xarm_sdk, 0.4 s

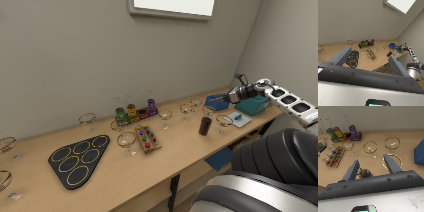R 293 -655 238, 82 6 -57, 7 -100 0, 72. L 343 237 568, 52 -78 -33, -78 -60 19, 110. Base. Head -42 32. Camera 107 -60 527, 63 -56 -53, -67 -75 0
right.set_servo_cartesian([293.3, -655.4, 237.9, -179.9, -55.5, 3.9])
right.set_gripper_position(557)
left.set_servo_cartesian([343.3, 237.2, 568.3, 150.6, -67.7, -24.9])
left.set_gripper_position(850)
base.move(0.0, 0.0, 0.0)
head.move(-41.7, 32.2)

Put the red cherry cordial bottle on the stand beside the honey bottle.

right.set_servo_cartesian([278.0, -646.8, 232.3, -179.5, -55.1, 21.3])
left.set_servo_cartesian([343.4, 237.2, 568.2, 150.6, -67.7, -24.9])
head.move(-41.9, 32.1)
